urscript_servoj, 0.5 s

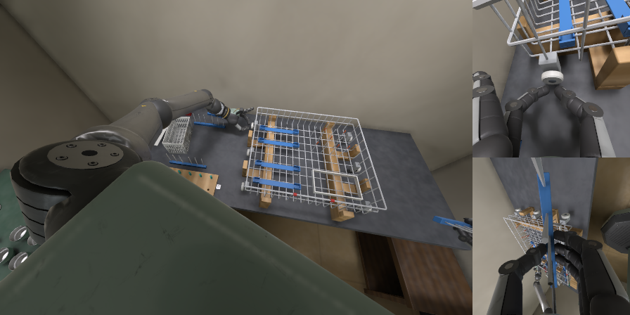R joints 97 98 -97 109 -55 20 -94, 489 -446 289, 46 46 -76, -78 -20 -60, 9, tips 0 -15 145, 23 12 146, 0 12 147, -23 12 147. L joints 53 44 -71 46 -39 31 102, 696 329 52, 46 -63 -63, -89 -34 -31, 7, tips 0 14 144, 23 -98 134, 0 -10 146, -23 -99 132. Torso joints 851. Base. Camera 113 36 733, 45 29 -85, 54 -84 0
servoj([1.6871, 1.7139, -1.6853, 1.9039, -0.9588, 0.3570, -1.6381]) # right
rq_move(237) # right
set_thumb([0.000, -0.015, 0.145]) # right
set_index([0.023, 0.012, 0.146]) # right
set_middle([0.000, 0.012, 0.147]) # right
set_ring([-0.023, 0.012, 0.147]) # right
servoj([0.9330, 0.7688, -1.2333, 0.7951, -0.6779, 0.5435, 1.7797]) # left
rq_move(242) # left
set_thumb([0.000, 0.014, 0.144]) # left
set_index([0.023, -0.098, 0.134]) # left
set_middle([0.000, -0.010, 0.146]) # left
set_ring([-0.023, -0.099, 0.132]) # left
set_torso([0.851])
set_base([0.000, 0.000, 0.0000])

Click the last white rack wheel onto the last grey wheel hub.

servoj([1.6865, 1.7123, -1.6859, 1.9003, -0.9583, 0.3584, -1.6395]) # right
rq_move(255) # right
set_thumb([0.000, -0.003, 0.140]) # right
set_index([0.023, 0.006, 0.144]) # right
set_middle([0.000, 0.005, 0.144]) # right
set_ring([-0.023, 0.005, 0.144]) # right
servoj([0.9364, 0.7453, -1.2261, 0.7992, -0.6764, 0.5152, 1.7894]) # left
rq_move(234) # left
set_thumb([0.000, 0.015, 0.145]) # left
set_index([0.023, -0.103, 0.129]) # left
set_middle([0.000, -0.013, 0.147]) # left
set_ring([-0.023, -0.101, 0.130]) # left
set_base([0.000, 0.000, 0.0008])
